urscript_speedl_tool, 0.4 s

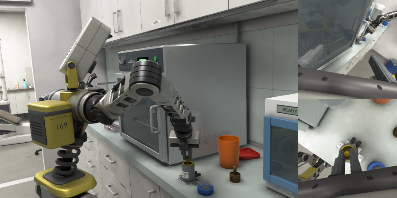R 133 397 1024, 13 90 40, 95 0 -31, 12. L -233 189 1403, 84 33 -44, -45 -5 -89, 110. Base. Camera 499, -1 15 99, 100 6 0

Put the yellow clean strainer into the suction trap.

speedl(in_tool([-0.012, 0.001, 0.027, 0.00, 0.00, 0.00]), a=5) # right
rq_move(255) # right
speedl(in_tool([0.000, 0.000, 0.000, 0.00, 0.00, 0.00]), a=5) # left
rq_move(0) # left
set_base([0.000, 0.000, 0.000])
